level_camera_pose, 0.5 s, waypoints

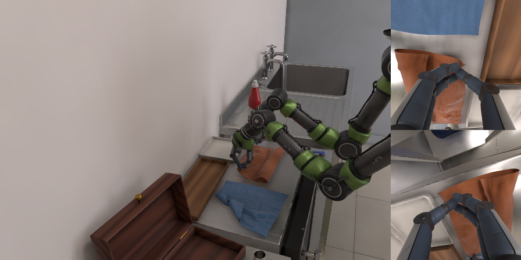R 247 807 1441, -5 100 1, 81 5 -59, 0, tips 0 -6 144, 12 2 146, -12 2 146. L 151 808 1240, -5 100 2, -90 -5 44, 0, tips 0 8 145, 12 -2 147, -12 -2 147. Base. Camera 856, -2 46 89, 100 5 0
R562702610495600501581505441000t500500500i500500500m500500500 L538702560495600502410495544000t500500500i500500500m500500500 B500500500

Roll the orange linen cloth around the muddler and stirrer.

R558709609504600498582496442026t500483501i500520501m500520501 L537702560t500489495i500508496m500509496
